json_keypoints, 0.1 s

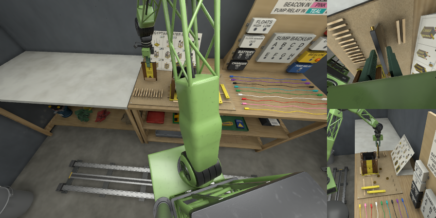R 757 98 135, 0 0 -100, 95 -32 0, 26. Camera 12 177 599, 57 -15 -81, -25 -97 0
{"arm": {"points": [757.3, 97.6, 255.2, 735.1, 105.0, 135.3, 778.8, 90.2, 135.1]}}

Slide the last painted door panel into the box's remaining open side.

{"arm": {"points": [756.0, 97.8, 247.2, 734.1, 105.3, 127.2, 777.8, 90.5, 127.2]}}
